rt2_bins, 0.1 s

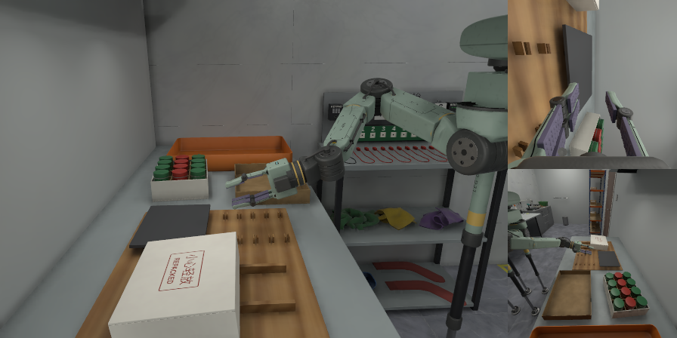R 805 -53 110, 96 0 -30, 30 0 96, 40. Base. Camera 799 803 440, -4 -95 -30, -100 5 -1

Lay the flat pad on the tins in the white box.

0 133 128 120 128 128 128 170 128 128 128
